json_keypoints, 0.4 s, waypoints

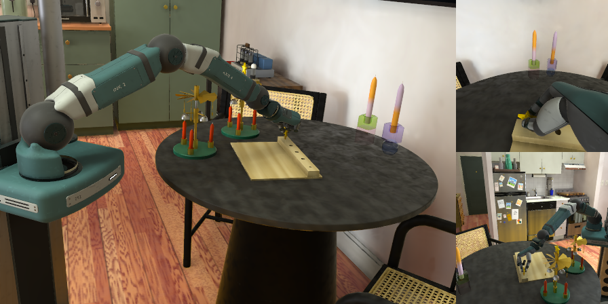R 447 716 810, -19 61 -77, 94 33 3, 0, tips 15 37 124, 17 53 126, 6 44 70. Base. Camera 781 -767 1296, -32 88 -36, 93 36 5
{"arm": {"points": [470.6, 642.9, 902.6, 437.9, 712.9, 810.2, 456.8, 719.6, 810.7], "thumb": [15.2, 37.3, 124.2], "index": [16.8, 52.8, 126.0], "middle": [6.2, 43.9, 70.3]}, "base": [0.0, 0.0, 0.000]}

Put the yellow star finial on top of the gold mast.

{"arm": {"points": [465.6, 639.4, 935.6, 432.4, 709.1, 843.2, 451.2, 715.9, 843.8], "thumb": [16.3, 49.1, 120.3], "index": [18.7, 40.4, 121.4], "middle": [6.4, 43.9, 65.5]}, "base": [0.3, 0.0, 0.000]}
